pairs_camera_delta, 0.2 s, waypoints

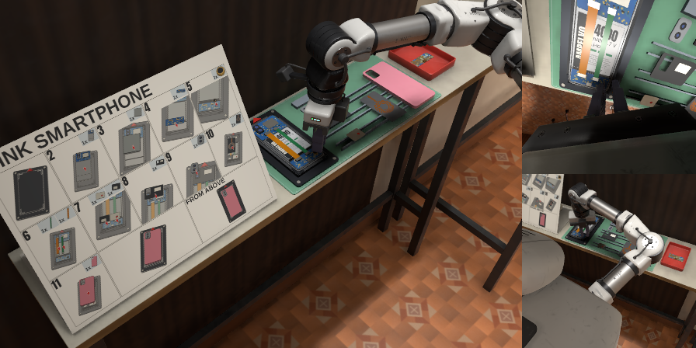R 115 -62 1076, -1 68 73, 33 -69 64, 13. Base. Camera 783, 1 -68 -74

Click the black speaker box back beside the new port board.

position x=+3 y=-17 z=+6 rotation rx=+0.0 ry=+2.0 rz=+2.2 grip=+25 | base forward=+0 left=+0 turn_left=+0.0
